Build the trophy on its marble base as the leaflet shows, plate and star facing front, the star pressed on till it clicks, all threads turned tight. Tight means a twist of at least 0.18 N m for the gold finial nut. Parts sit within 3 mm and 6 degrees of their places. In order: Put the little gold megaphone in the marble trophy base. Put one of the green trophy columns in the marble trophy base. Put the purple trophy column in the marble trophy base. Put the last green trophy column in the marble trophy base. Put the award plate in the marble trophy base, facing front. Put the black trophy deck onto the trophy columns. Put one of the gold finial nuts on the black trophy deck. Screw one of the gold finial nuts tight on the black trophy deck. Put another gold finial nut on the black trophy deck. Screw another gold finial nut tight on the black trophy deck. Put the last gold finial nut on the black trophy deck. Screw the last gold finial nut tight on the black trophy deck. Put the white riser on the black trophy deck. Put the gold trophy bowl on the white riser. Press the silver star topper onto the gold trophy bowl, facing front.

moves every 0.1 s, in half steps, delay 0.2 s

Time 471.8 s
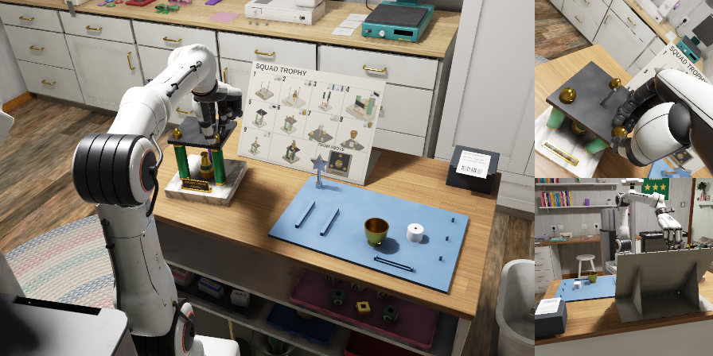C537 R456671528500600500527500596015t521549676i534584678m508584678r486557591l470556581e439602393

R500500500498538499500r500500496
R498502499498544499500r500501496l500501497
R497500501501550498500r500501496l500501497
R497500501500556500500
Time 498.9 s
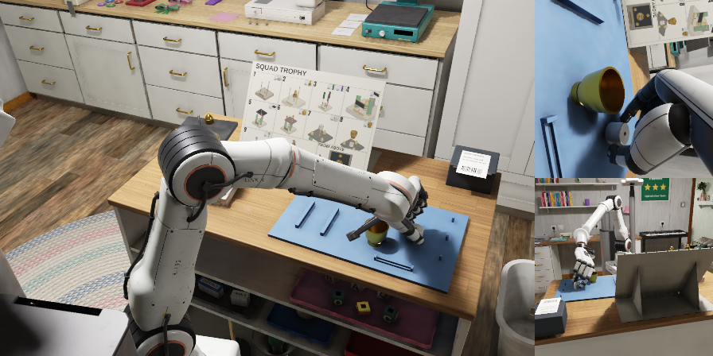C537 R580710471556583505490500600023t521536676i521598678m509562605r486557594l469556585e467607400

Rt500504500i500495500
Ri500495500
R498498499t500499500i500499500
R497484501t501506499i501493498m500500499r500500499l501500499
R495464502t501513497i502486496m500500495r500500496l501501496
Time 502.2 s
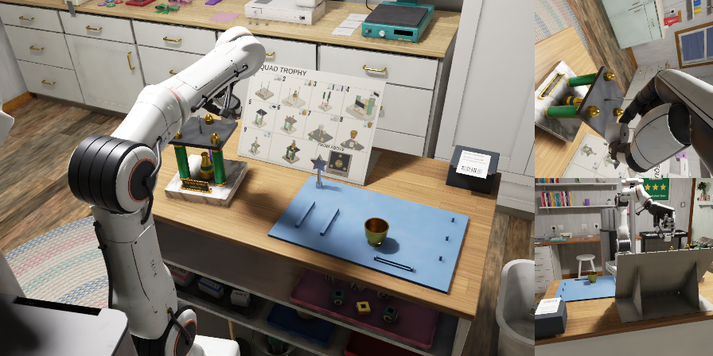C537 R461651530524583551409501541017t521540676i522592678m509564589r486561579l469560572e440602392

R438508532501490503500
R464522518
R486518506
R495508502504498502500
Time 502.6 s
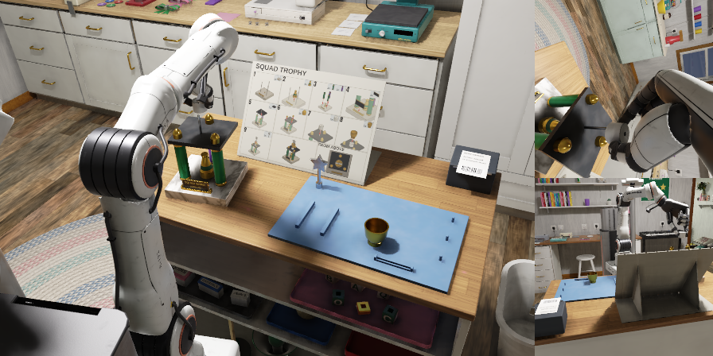C537 R445651538519583552405501533017t521540676i522592678m509564589r486561579l469560572e441602397

hold
hold
hold
hold
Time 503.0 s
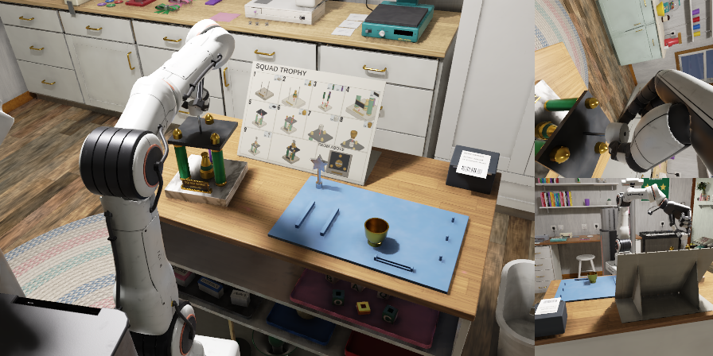C537 R444652538518582554405500532017t521540676i522592678m509564589r486561579l469560572e441602397

R501502498
R503502499
R503502499
hold
hold
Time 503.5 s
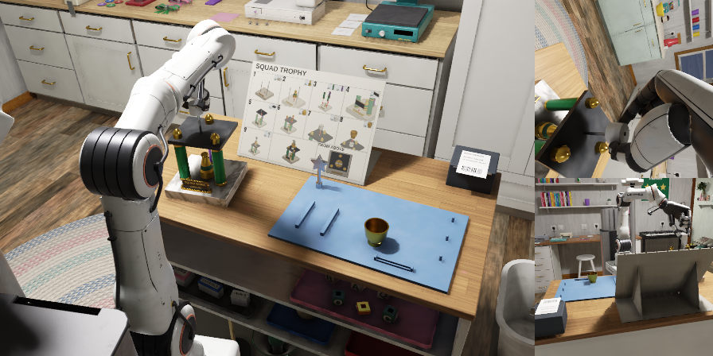C537 R445652538518582554405500532017t521540676i522592678m509564589r486561579l469560572e441602397

R501504503
R502504505
R502506505
R502506501501500498500
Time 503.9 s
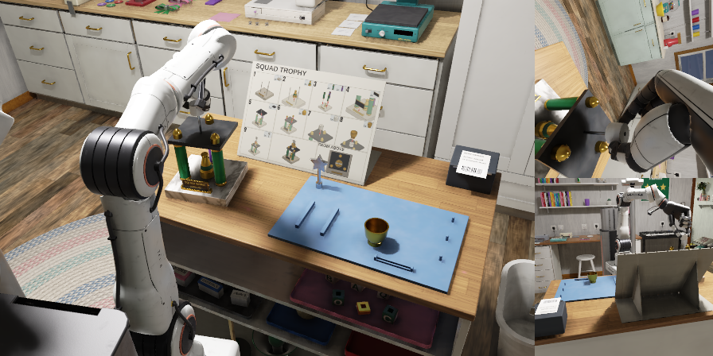C537 R445652539518582554405500532017t521540676i522592678m509564589r486561579l469560572e441602398

R500508500
R498508499
R498512499
R501514498
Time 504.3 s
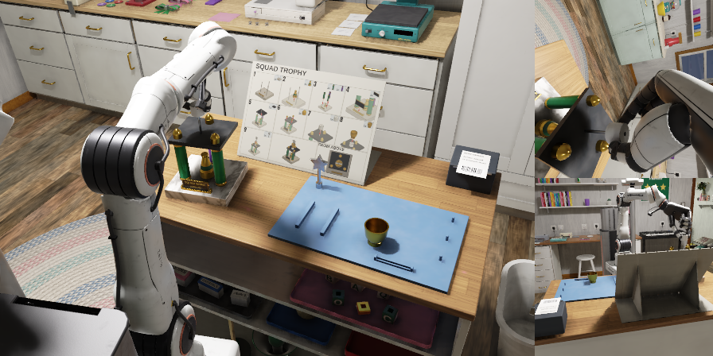C537 R445654539518582554405500532017t521540676i522592678m509564589r486561579l469560572e441602398

R501512498
R501510498
R500508500
hold
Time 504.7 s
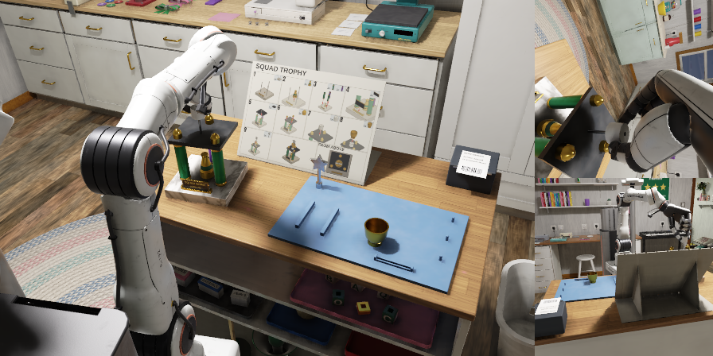C537 R445656539518582554405500532017t521540676i522592678m509564589r486561579l469560572e441602398

hold
hold
R499518497
R499536497
R500548500
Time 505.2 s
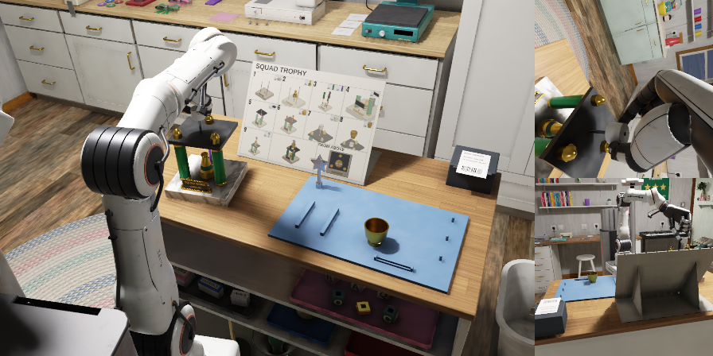C537 R445658539518582554405500532017t521540676i522592678m509564589r486561579l469560572e441602398

R500552500
R500544500
R501530498
R499514497
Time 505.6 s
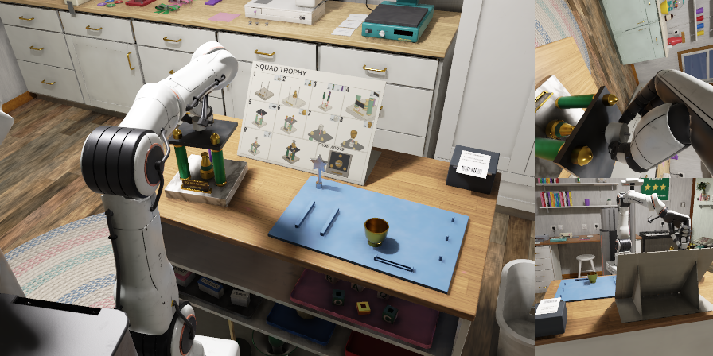C537 R445667539518582554405500532017t521540676i522592678m509564589r486561579l469560572e441602398

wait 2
R500504500t502514497i502487497
Rt501505499i501496499
R500502500t500499500i500501500
Rt500499500i500501500
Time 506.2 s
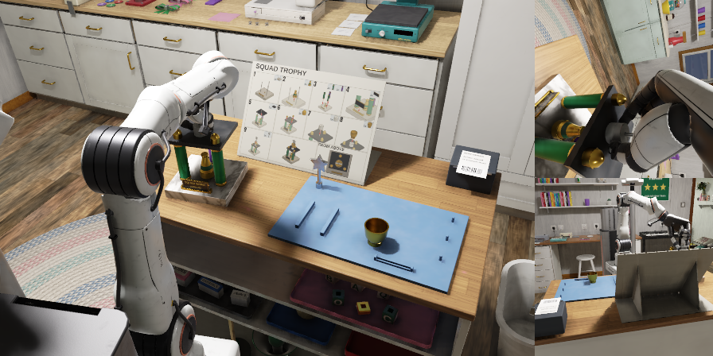C537 R445669539518582554405500532020t521538676i521593678m509564589r486561579l469560572e441602398

Rt500498500i500501500
Rt500498500i500502500
Rt500494500i500506500m500499502r500499502l500499502
Rt500493500i500507500m500501505r500496504l500500504
Rt501495500m500499508r500497509l500498505
Rm499500508r500499506l501497508
Rm499500508r500500504l501498505
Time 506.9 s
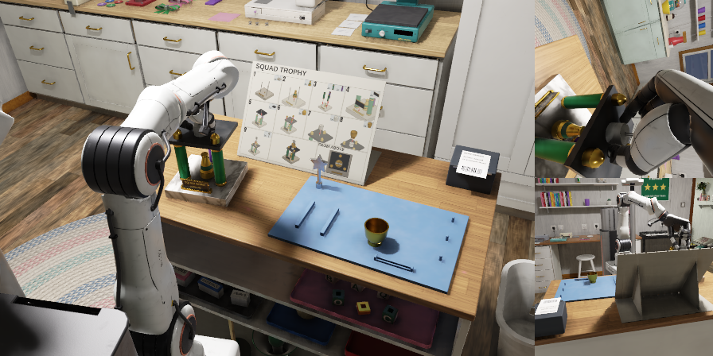C537 R445669539518582554405500532029t521532676i521600678m509564593r486558582l468559575e441602398

Rm500500503r500500503l501500504
Rm500500503r500500503l501500502
Rm500500503r500500503l501500502
Rr500500503
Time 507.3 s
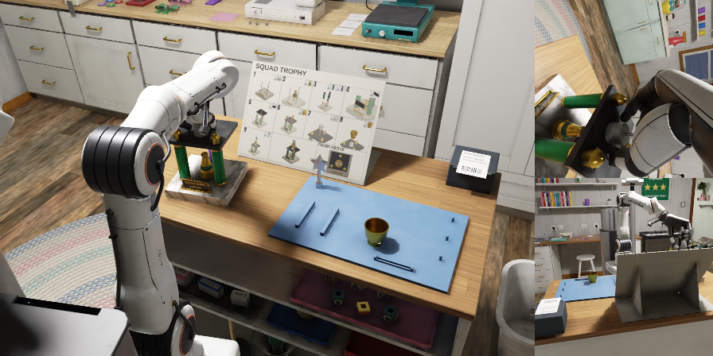C537 R445669539518582554405500532031t522531676i522602678m509563601r486557589l469557581e441602398

R500500500t500497500i500503500r500500503l500499502
R500484500t500491500i500509500m500499502
R501466498t500486500i500514500
R508446497500502500500t500486500i500514500r500500501
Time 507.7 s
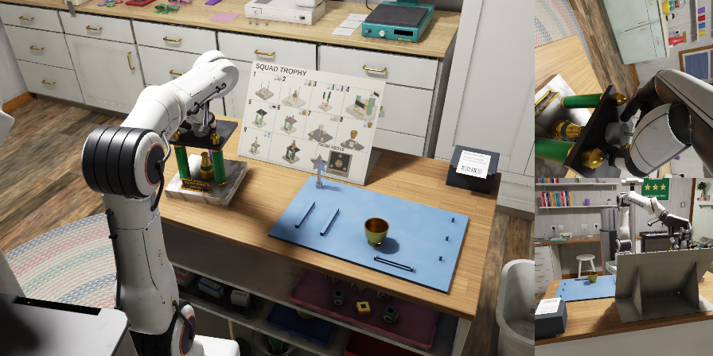C537 R445668539518582554405500532035t522528676i522605678m509563604r486557593l469556584e441602398

R519438493499506502500l501500500
R548440488499510502500
R578456480498514499500
R596480475498518499500
